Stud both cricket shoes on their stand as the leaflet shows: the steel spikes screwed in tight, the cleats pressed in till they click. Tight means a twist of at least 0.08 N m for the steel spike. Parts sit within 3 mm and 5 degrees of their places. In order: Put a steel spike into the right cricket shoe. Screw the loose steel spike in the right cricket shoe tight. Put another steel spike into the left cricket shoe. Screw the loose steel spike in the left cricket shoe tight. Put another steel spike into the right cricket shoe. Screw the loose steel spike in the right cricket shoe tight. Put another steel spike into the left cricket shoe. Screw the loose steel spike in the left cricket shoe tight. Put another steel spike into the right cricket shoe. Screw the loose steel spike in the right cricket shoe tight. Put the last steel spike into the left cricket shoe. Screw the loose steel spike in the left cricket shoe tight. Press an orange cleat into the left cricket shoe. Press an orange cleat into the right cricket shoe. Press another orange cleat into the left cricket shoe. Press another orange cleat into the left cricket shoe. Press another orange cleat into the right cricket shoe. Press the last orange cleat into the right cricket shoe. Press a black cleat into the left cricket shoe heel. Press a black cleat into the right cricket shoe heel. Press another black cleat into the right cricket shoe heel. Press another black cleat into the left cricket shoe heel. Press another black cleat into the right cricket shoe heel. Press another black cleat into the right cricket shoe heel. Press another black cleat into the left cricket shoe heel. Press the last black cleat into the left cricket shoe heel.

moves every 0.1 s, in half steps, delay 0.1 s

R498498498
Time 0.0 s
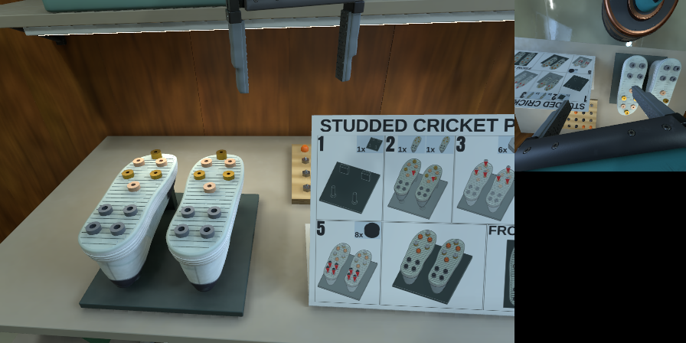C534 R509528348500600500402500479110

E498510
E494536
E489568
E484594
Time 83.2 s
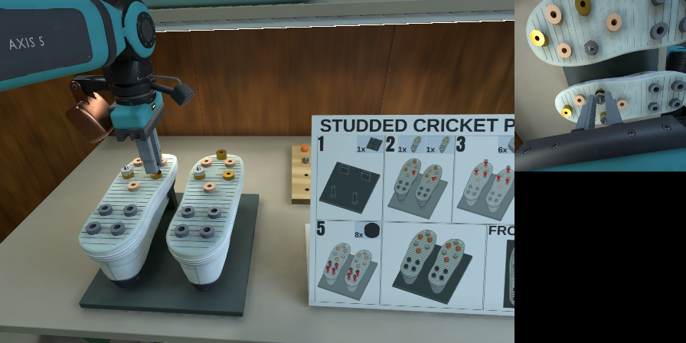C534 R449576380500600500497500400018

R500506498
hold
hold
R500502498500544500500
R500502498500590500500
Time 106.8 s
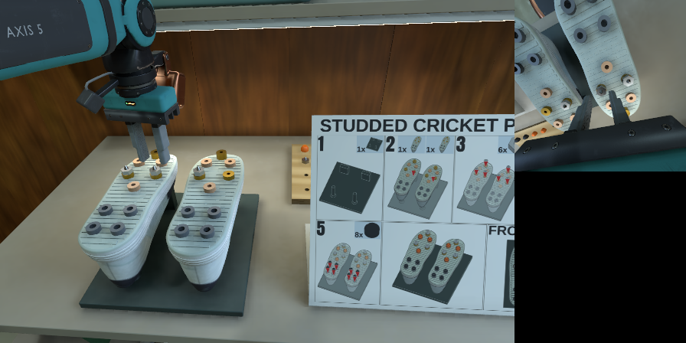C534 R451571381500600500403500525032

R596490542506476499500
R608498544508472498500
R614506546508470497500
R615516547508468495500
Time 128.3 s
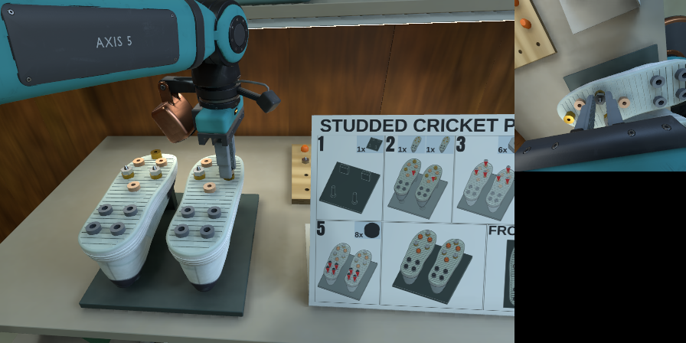C534 R483577377500600499471499404019

R499498498500622500500
R499498498500622500500
R500498497500620500500
R499498497501620498500
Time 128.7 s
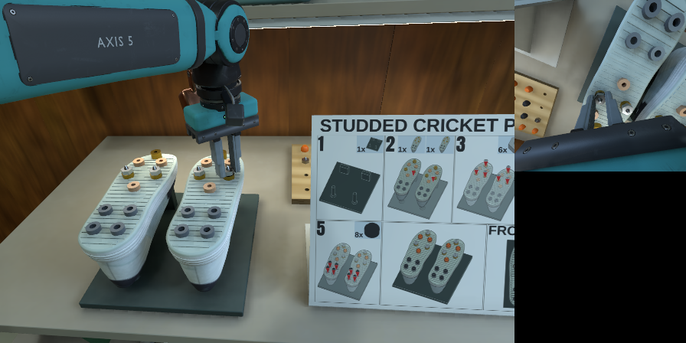C534 R483577377500600499411499455019

R499498497501620498500
R498498498500622500500
R498498498500622500500
R500498498500620500500
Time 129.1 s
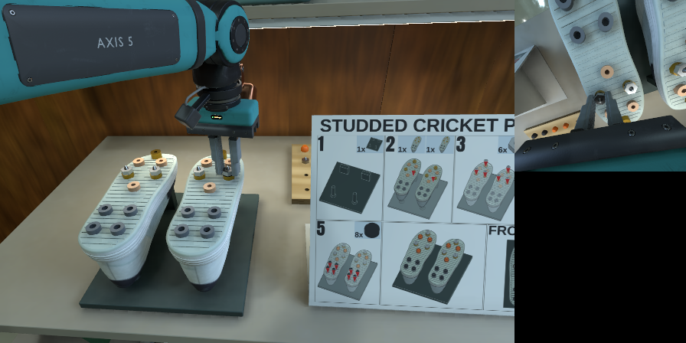C534 R483577377499600500406500534019

R499496498500620500500
R499496498500620500500
R500496497499622499500
R499496497499622497500
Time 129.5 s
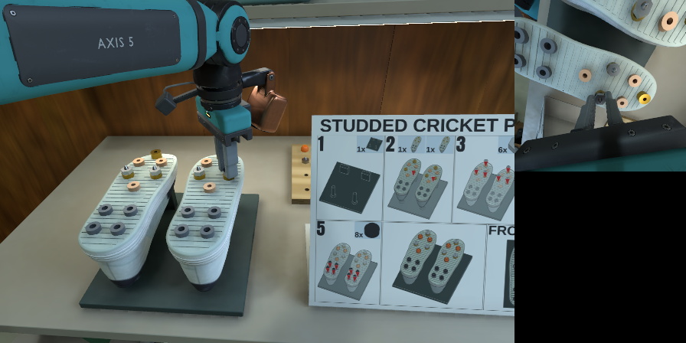C534 R483577377499600500458500591019

R499496497500622500500
R498496498500620500500
R498496498500620500500
R499496498500620500500
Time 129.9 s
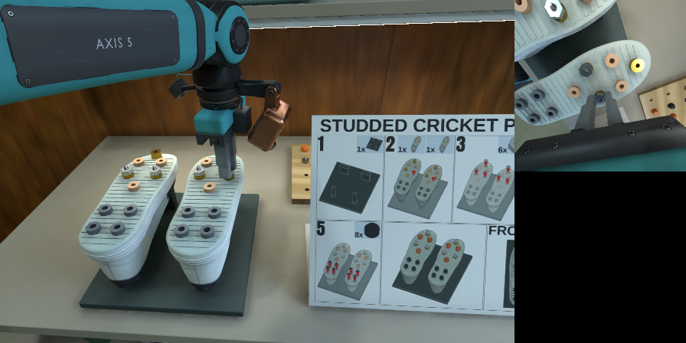C534 R483577377500600500537500593019

R499496498500622500500
R499496498500622500500
R500496497500622500500
R499496497499620502500
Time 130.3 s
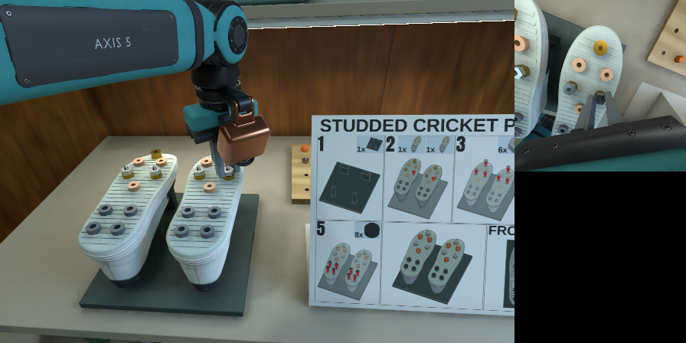C534 R483577377501600500593499538019

R499496498499596502500
R498496498500554500500
hold
hold
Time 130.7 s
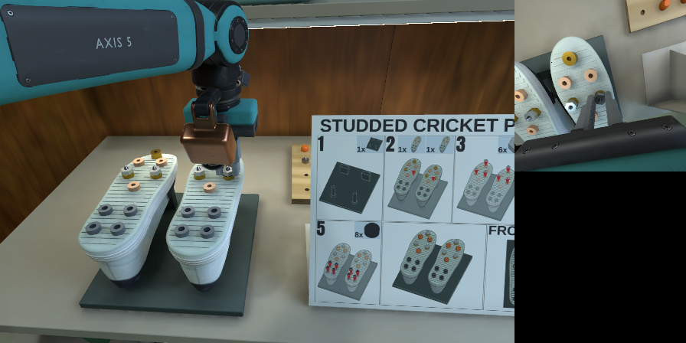C534 R483577377500600500599500485019

hold
hold
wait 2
R498494498
hold
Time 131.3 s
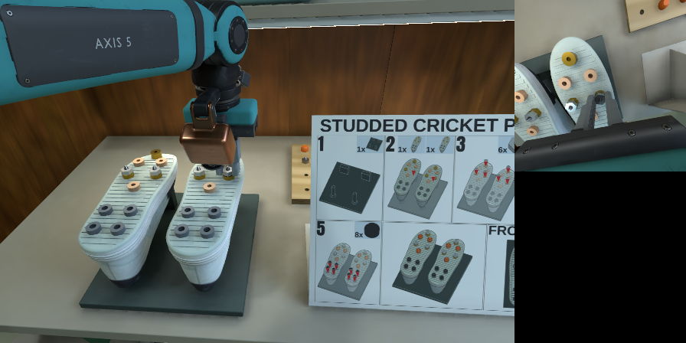C534 R483577377500600500599500485018

R498494498500500500504
hold
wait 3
R498494498500456500510
R498494498500410500509
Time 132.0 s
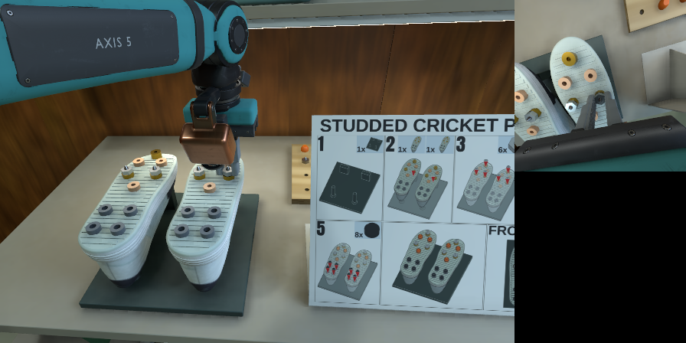C534 R483577377500600500599500486027

R500498498500382500500
R500498498500380500500
R499498497500380500500
R499498497500380500500
